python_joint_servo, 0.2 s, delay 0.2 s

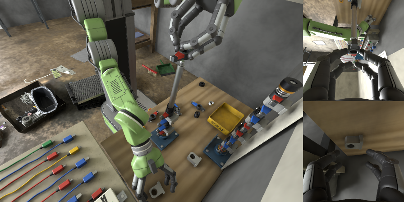R joints 17 4 32 55 19 -57 -80, 674 -363 776, 66 -15 -74, 23 97 1, 64, tips 19 -40 147, 18 40 147, -18 40 146, -18 -40 147. L joints -27 28 67 31 84 -128 -92, 537 -199 1143, -1 -67 -75, 100 -2 0, 24, tips 18 20 147, 18 -20 146, -18 -10 143, -18 11 143. Torso joints 690. Base. Camera 694 -448 1285, -46 48 -75, 68 73 5
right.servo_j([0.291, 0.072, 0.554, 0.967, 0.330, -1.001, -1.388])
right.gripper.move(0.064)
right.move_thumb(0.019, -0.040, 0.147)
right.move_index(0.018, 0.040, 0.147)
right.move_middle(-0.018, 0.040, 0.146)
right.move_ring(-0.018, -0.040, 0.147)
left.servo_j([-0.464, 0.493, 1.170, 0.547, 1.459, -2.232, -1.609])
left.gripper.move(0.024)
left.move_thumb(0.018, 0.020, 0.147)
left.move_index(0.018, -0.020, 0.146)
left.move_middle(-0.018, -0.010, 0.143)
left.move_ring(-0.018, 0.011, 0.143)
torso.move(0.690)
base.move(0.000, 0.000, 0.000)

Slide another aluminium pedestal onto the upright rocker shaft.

right.move_thumb(0.019, -0.040, 0.146)
right.move_ring(-0.018, -0.039, 0.146)
left.servo_j([-0.465, 0.479, 1.159, 0.560, 1.447, -2.217, -1.625])
left.gripper.move(0.009)
left.move_thumb(0.018, 0.010, 0.143)
left.move_index(0.019, -0.006, 0.141)
left.move_middle(-0.018, -0.006, 0.142)
left.move_ring(-0.018, 0.007, 0.142)
